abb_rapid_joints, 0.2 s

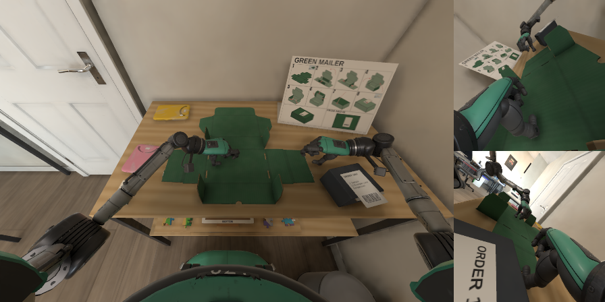R joints 26 41 -7 64 110 -89 -95, 478 -310 33, 11 50 -86, 16 84 52, 29, tips 16 17 107, 16 78 107, 6 44 74, -10 40 66, -22 39 60. L joints 29 24 -35 90 75 -58 -56, 479 4 10, 9 -31 -95, -21 92 -33, 30, tips 16 -16 107, 16 -78 108, 6 -44 74, -10 -40 66, -21 -39 60. Torso joints 269. Base. Head 1 45. Camera 120 1 518, 63 1 -77, 1 -100 0
T_ROB_R: MoveAbsJ [25.8,41.5,-7.3,63.8,109.6,-88.9,-95.1], vmax, fine, tool0;
T_ROB_R: g_MoveTo 28.9;
T_ROB_R: Set_thumb [15.8,16.7,106.6];
T_ROB_R: Set_index [16.0,77.6,107.1];
T_ROB_R: Set_middle [6.3,43.6,74.4];
T_ROB_R: Set_ring [-9.9,40.4,66.4];
T_ROB_R: Set_little [-21.6,39.1,60.1];
T_ROB_L: MoveAbsJ [28.9,24.0,-34.9,90.1,75.5,-58.4,-55.9], vmax, fine, tool0;
T_ROB_L: g_MoveTo 29.7;
T_ROB_L: Set_thumb [15.7,-16.2,107.0];
T_ROB_L: Set_index [15.9,-78.1,107.7];
T_ROB_L: Set_middle [6.0,-43.8,74.3];
T_ROB_L: Set_ring [-9.6,-40.0,66.3];
T_ROB_L: Set_little [-21.4,-39.0,59.6];
Set_torso [269.5];
Set_base [0.0,0.0,0.0];
Set_head [0.7,45.2];

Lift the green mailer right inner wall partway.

T_ROB_R: MoveAbsJ [26.8,41.1,-7.8,62.5,109.2,-89.1,-95.4], vmax, fine, tool0;
T_ROB_R: g_MoveTo 29.1;
T_ROB_R: Set_thumb [16.2,17.1,106.6];
T_ROB_R: Set_index [15.5,77.6,107.0];
T_ROB_R: Set_middle [6.3,43.7,74.4];
T_ROB_R: Set_little [-21.0,39.0,59.3];
T_ROB_L: MoveAbsJ [28.3,23.3,-34.6,87.9,77.2,-57.8,-58.8], vmax, fine, tool0;
T_ROB_L: g_MoveTo 32.9;
T_ROB_L: Set_thumb [16.2,-12.6,107.8];
T_ROB_L: Set_index [15.6,-78.1,107.7];
T_ROB_L: Set_middle [6.0,-43.3,74.3];
T_ROB_L: Set_ring [-9.6,-40.8,66.3];
T_ROB_L: Set_little [-21.0,-39.0,59.8];
Set_head [0.5,45.2];
